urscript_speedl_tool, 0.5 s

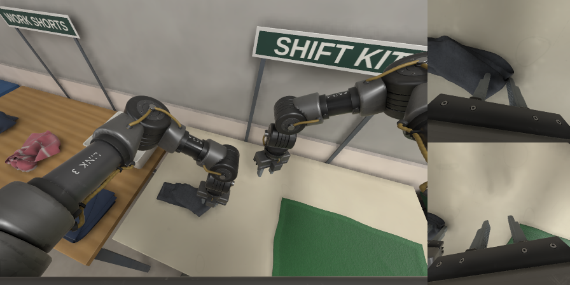R 202 599 353, 0 100 0, 97 0 26, 40. L -18 694 270, -17 99 4, 96 17 -24, 36. Base. Head 0 50. Camera 1551, 0 77 64, 100 0 0

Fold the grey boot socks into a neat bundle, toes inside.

speedl(in_tool([0.000, 0.001, 0.001, 0.00, 0.00, 0.00]), a=5) # right
rq_move(163) # right
speedl(in_tool([0.000, -0.022, 0.009, 0.01, 0.01, 0.00]), a=5) # left
rq_move(233) # left
set_base([0.000, 0.000, 0.000])
set_head([0.00, 0.00])
